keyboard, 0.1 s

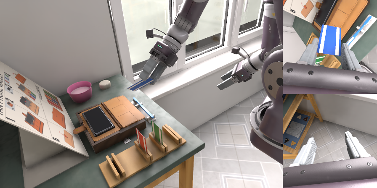R 320 509 784, -61 71 35, 49 -1 87, 69. L -18 336 590, -64 69 -34, 39 67 62, 53. Base. Camera 499, -7 56 83, 99 12 0

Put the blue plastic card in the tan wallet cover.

L> a4 f10 w8 i6 q7 j4 x4
